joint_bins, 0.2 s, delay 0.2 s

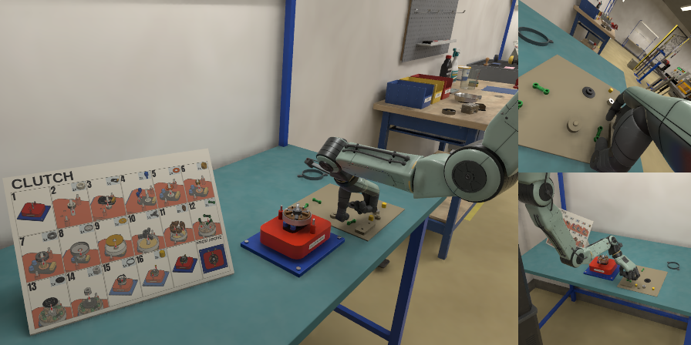R joints -12 19 65 -39 -87 96, 609 -26 25, 0 -3 -100, 14 -99 3, 24, tips 22 26 129, 22 86 131, 8 52 90, -13 48 80. Torso joints 841. Base. Camera -148 694 587, 81 -43 -39, -46 -89 3

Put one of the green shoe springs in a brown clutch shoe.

128 129 120 128 133 132 53 128 128 128 128 128 128 128 128 128 128 128 128 128 128 128 128
